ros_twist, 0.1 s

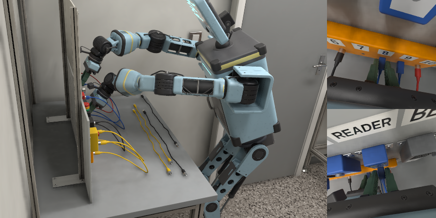R 750 -71 226, 48 11 -87, 21 -98 0, 19. L 732 2 93, 64 12 -76, 20 -98 1, 16. Base. Camera 601 1469 848, -15 -88 -44, -99 13 7

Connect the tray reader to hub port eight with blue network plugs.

right_twist: {linear: {x: 0.000, y: 0.000, z: 0.000}, angular: {x: 0.00, y: 0.00, z: 0.00}}
right_gripper: {position: 0.027}
left_twist: {linear: {x: 0.000, y: 0.000, z: 0.000}, angular: {x: 0.00, y: 0.00, z: 0.00}}
left_gripper: {position: 0.026}
cmd_vel: {linear: {x: 0.000, y: 0.000}, angular: {z: 0.00}}
